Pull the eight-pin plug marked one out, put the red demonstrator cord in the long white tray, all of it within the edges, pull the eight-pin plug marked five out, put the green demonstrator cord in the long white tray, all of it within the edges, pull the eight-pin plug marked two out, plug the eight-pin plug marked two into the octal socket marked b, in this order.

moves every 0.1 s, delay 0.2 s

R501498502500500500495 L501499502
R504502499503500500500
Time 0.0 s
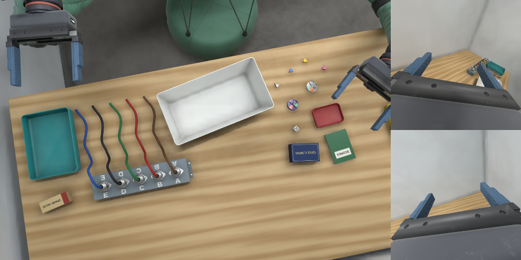C585 R429651284506507400400506494110e367755359 L596691278437507422422497563110e676776397

R509508495507499501488
R515513491511498503500 L500498501
R519518488515497503492
R520521487517497503500
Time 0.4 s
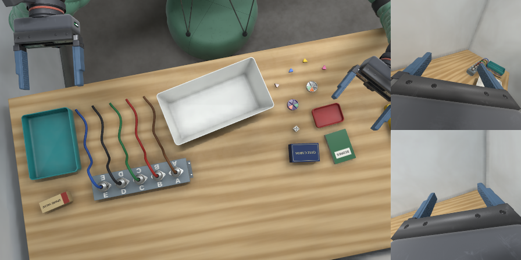C585 R433655282508517402400505493098e365750360 L596691278437507422422497563110e676776397

R520521487517497503493
R520520488516498503500
R518519489515498503500e503480489
R517518490515497503493e519499472
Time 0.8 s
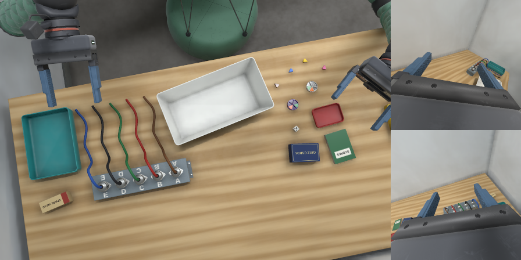C585 R441664275509541409400502491083e360733362 L596691278437507422422497562110e676776397

R520520488516497502500e526504465 L501499501
R521520488517497503492e521494471
R521520489517497503500e516485478
R520519490517497503493e512485482
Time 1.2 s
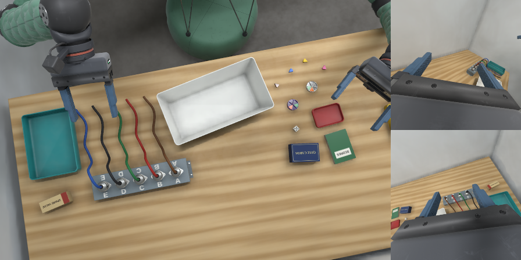C585 R448673270511559420401501487068e365732354 L596691277437507422422497563110e676776397

R519520490517497503500e512485483 L500497503
R517521490517498503492e513487483
R515521490516498503500e512487485 L500498501
R514524489515497503496e510489488
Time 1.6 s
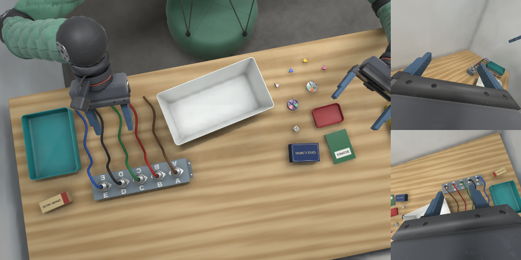C585 R457683264510580441401500483053e372723344 L596691278437507422422497562110e676776396

R513526488512498502500e509491490
R513530486508499501500e505499494 L501498502
R512538483e504510496
R510542481500500500497
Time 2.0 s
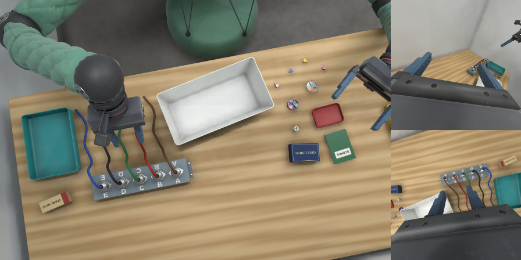C585 R463696258508590457402500480049e374719341 L596691278437507422422497563110e676776397

R507544482
R505544483
R504542484
R504539486
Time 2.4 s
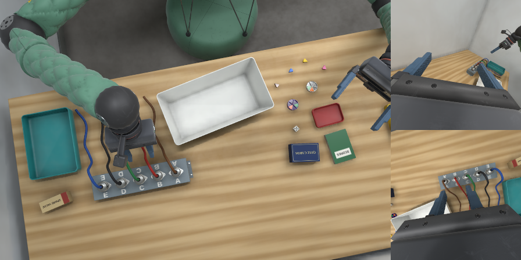C585 R466715250508590457402500481046e374725342 L596691278437507422422497563110e676776397

R503528490
R502517494500500500497
R501506498500500500497
R501500501500500500497
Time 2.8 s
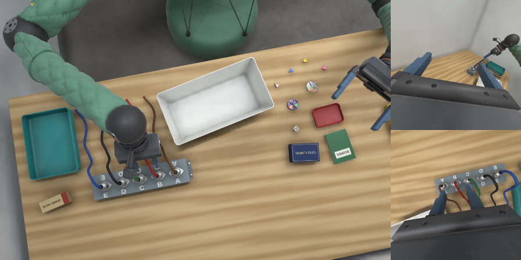C585 R467729244508590457402500480046e374729343 L596691278437507422422497563110e677776397

hold
R500498501
hold
hold
hold
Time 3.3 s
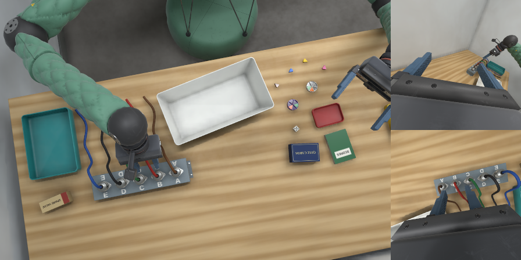C585 R467730244508590457402500480043e374729343 L596691278437507422422497563110e677776397

hold
hold
R501496502
R501495503
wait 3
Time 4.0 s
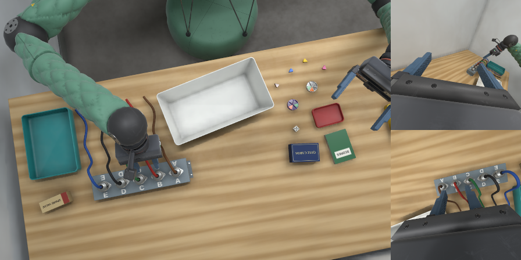C585 R467729244508590457402500480043e374729343 L596691278437507422422497563110e676776397

R503507497
R505517492501500500500
R507527488503500500500
R509533486503499501500
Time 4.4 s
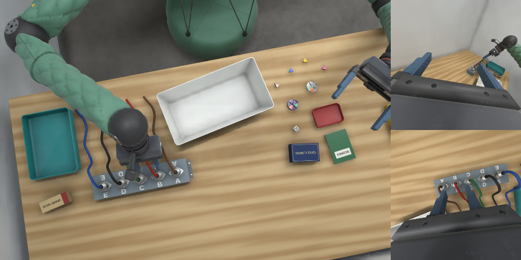C585 R468733243508590458402500480043e375730342 L596691278437507422422497563110e676776397

R508536489502499501500
R505537493501500500500
R502532498
R501527501500500500500
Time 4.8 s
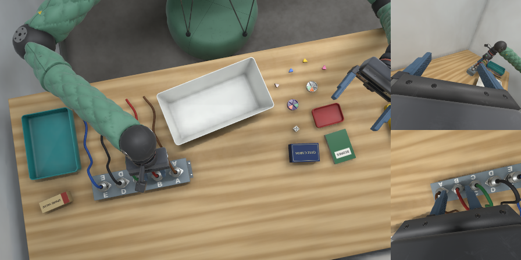C585 R471749237508592461402500480043e378735340 L596691278437507422422497563110e676776396

R500521502
R501517501
R500514501
R500512501
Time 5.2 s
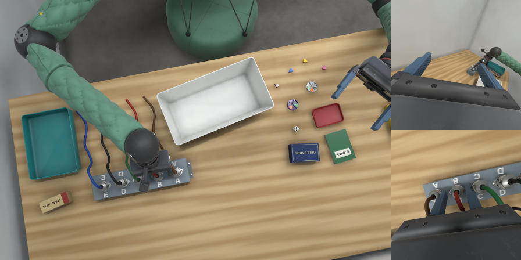C585 R471759237508592462402500480043e377738342 L596691278437507422422497562110e677776397

R500506501
hold
hold
R501498501500500500460
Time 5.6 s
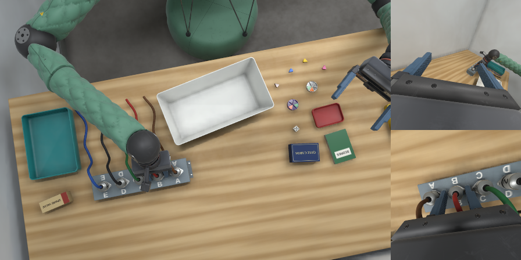C585 R471763237508592462402500480043e376739343 L596691278437507422422497563110e676776397

R501498501500500500460
R500498501500500500461
hold
hold
hold
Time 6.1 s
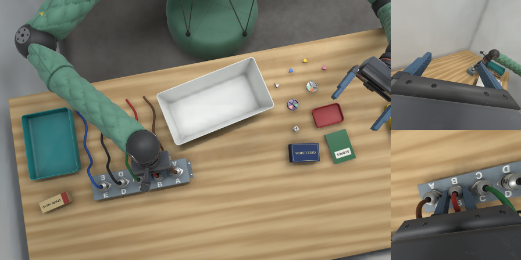C585 R471763237508592462402500480030e376739343 L596691278437507422422497563110e676776397

R501496502
R501494502
R501492502500500498500
R501490502501500496500
R501489502499500501500
R502488502498500506500
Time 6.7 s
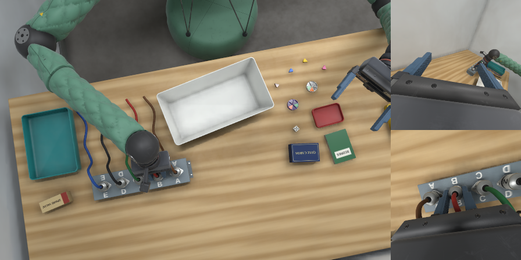C585 R471763237510592463402503480030e376739343 L596691277437507422422497563110e677776397

R502487502498500501500
R501486502500500494500
R500485502499500497500
R501484502498500503500 L501498502
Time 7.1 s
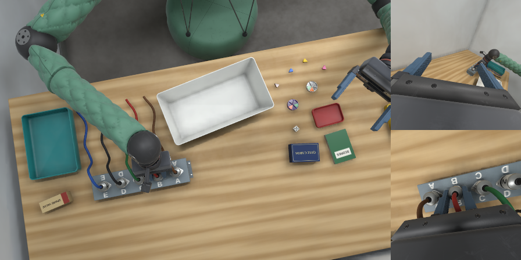C585 R471762237509592463402502480030e376739343 L596691278437507422422497563110e677776397

R502485502
R501492501500500500500 L500500500
hold
R499499500
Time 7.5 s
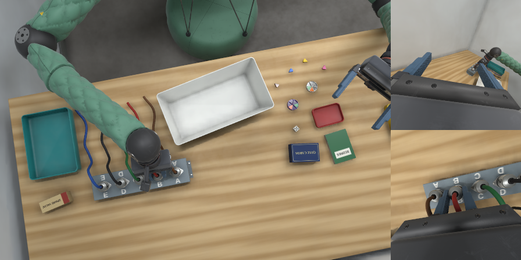C585 R471757237508592461402500480030e377738342 L596691278437507422422497563110e676776397

R500498501 L501498502
hold
hold
hold
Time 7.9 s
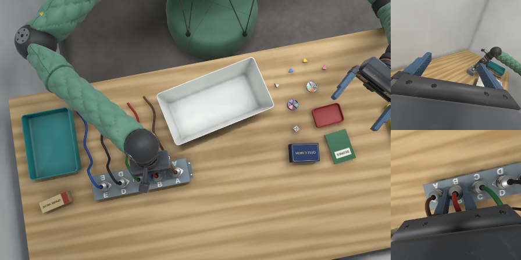C585 R471757237508592462402500480030e377738341 L596691278437507422422497563110e677776397

R500490501
R500479502
R500466504e506491492
R500457508
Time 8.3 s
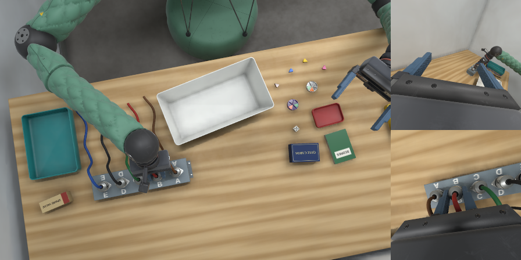C585 R471753237508592462402500480030e377737341 L596691278437507422422497563110e677776397

R498452514
R497451519
R496448521
R496449520501501500500
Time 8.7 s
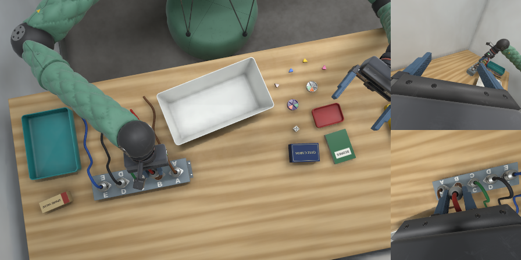C585 R470734242508592461402500480030e377731340 L596691278437507422422497563110e677776397

R497450517500506500500
R497451514499513501500
R497450513499517501500
R498452512500517501500e518484482
